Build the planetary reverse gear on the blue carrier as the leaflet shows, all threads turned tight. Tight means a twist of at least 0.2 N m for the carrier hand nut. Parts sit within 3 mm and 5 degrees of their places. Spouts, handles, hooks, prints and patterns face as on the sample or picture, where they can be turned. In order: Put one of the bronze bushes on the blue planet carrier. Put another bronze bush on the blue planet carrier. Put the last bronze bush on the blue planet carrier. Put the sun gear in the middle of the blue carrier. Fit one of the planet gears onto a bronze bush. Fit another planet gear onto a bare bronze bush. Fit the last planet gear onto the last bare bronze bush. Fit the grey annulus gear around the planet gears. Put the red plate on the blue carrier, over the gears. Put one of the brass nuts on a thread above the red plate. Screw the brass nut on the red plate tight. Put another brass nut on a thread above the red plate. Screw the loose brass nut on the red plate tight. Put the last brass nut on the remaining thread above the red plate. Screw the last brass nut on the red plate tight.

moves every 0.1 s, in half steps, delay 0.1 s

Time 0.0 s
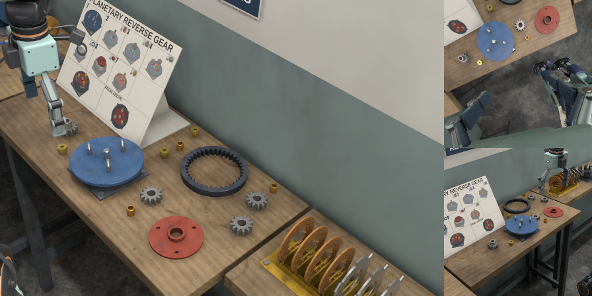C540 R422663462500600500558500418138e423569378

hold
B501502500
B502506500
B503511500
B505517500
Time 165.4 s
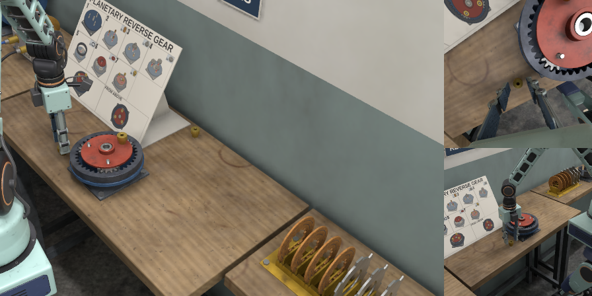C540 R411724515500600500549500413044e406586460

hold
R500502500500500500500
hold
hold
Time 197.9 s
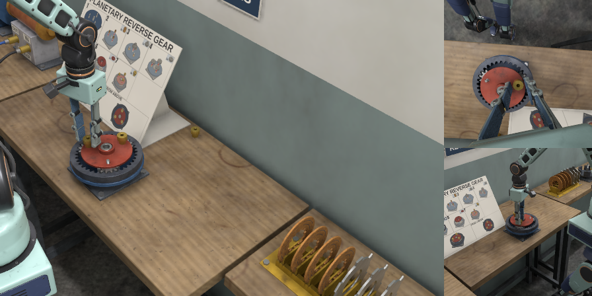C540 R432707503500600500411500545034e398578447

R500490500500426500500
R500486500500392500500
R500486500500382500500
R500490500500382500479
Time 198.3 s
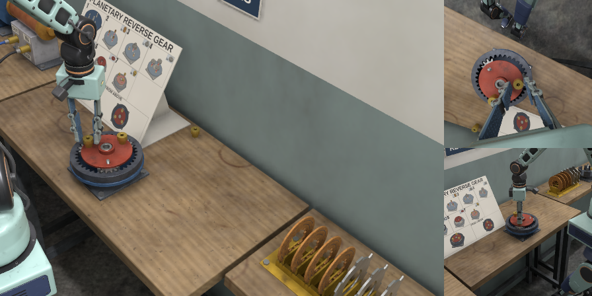C540 R432705503500600500401500487034e402576444

R499494502500382500500
R500498500499380502500
R500500500499382502500
R500502500500382500500
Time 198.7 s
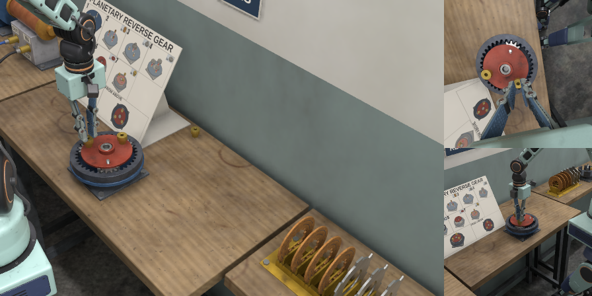C540 R432704503500600500449500414013e409575442

R500504500500382500500e517498500
R500504500499408502500
R500502500499456502500
hold
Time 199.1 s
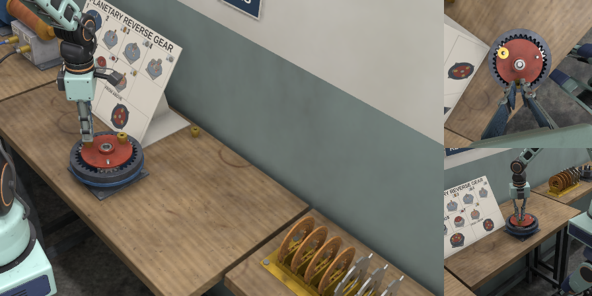C540 R432705503500600500520500402013e412574442

hold
hold
hold
R500504500500508500500
R500510500500520500500
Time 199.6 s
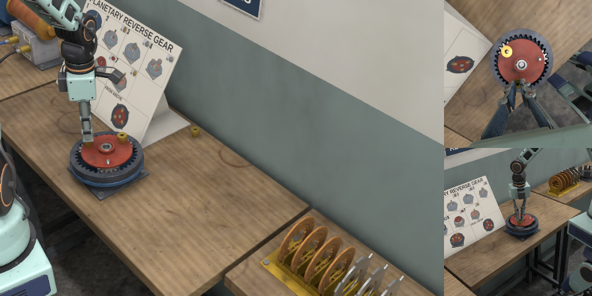C540 R432705503500600500519500402013e412574442

R500516500500542500500
R501520498500570500500
R500524500500588500500
R498526499498594499500
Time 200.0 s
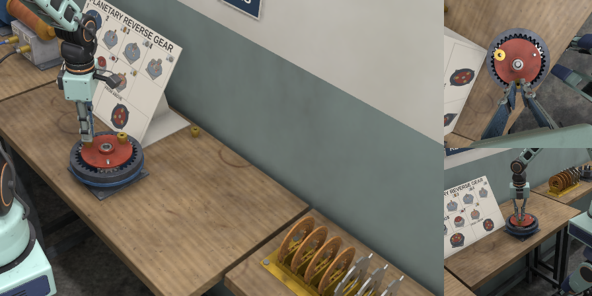C540 R432705503500600501482501402013e409575443

R497526500498596499500
R496526502500596500500
R496526502500596500500
R498526503500596500500
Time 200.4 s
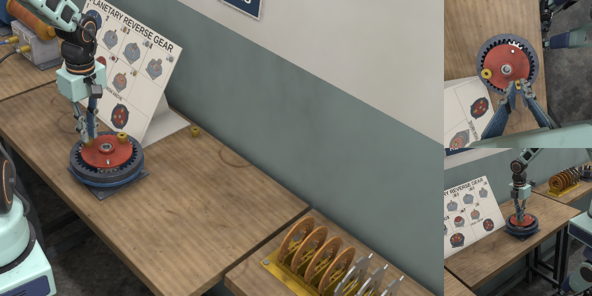C540 R432705502500600500424500436013e405576445

R499524502501596498500
R499524502500580497500
R498524503498546499500
R499524504
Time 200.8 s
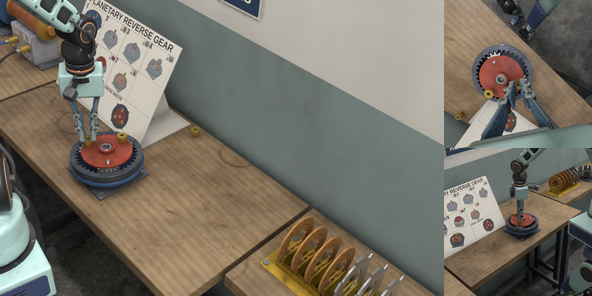C540 R432705502500600500400500491012e401577446

hold
hold
R500502503
R503498502500500500532
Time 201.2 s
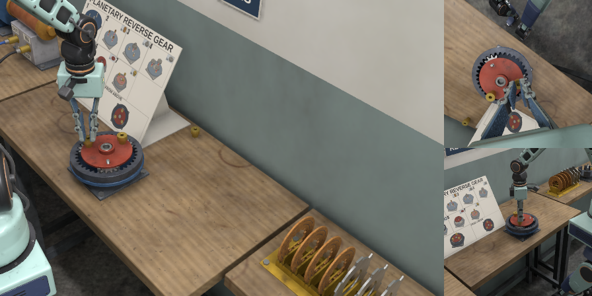C540 R432705502499600500400499493012e401576445

R521484498500492500500
R545470493498480499500
R572476491497452498500
R594490487492424497500
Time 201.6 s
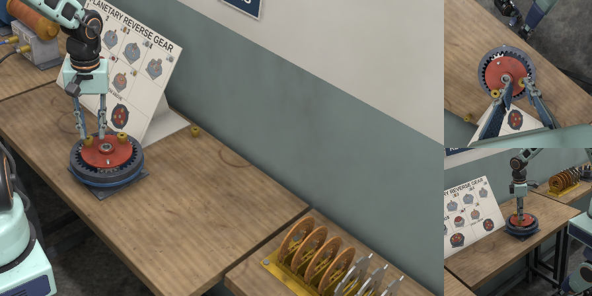C540 R441700501501600499403500474044e405575444

R601498485491406496500
R602500486492396494500
R600500492493394492500
R602500503496392489500
